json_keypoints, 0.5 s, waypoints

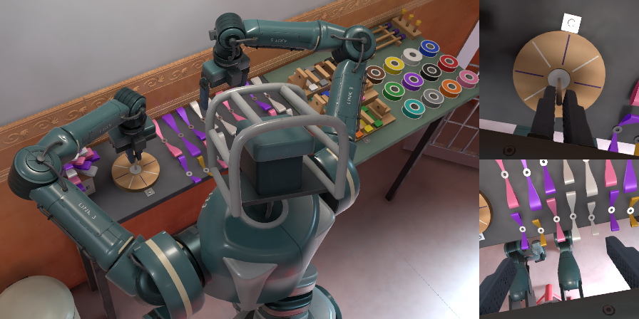R 382 -177 1020, 0 0 -100, -3 -100 0, 101. L 448 51 856, 1 0 -100, -6 -100 0, 10. Base. Camera -297 422 1943, 42 -44 -79, -61 -78 11
{"right": {"points": [381.9, -177.3, 1140.2, 383.7, -116.7, 1020.1, 380.2, -238.0, 1020.2]}, "left": {"points": [447.4, 50.7, 976.0, 447.2, 35.6, 856.0, 449.1, 65.8, 856.0]}, "base": [0.0, 0.0, 0.000]}

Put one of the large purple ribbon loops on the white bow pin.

{"right": {"points": [458.0, -146.0, 1041.9, 465.5, -117.8, 921.9, 449.4, -174.4, 922.0]}, "left": {"points": [435.7, 80.1, 1030.6, 434.6, 52.7, 910.6, 438.1, 107.3, 910.6]}, "base": [-0.1, 0.0, 0.000]}
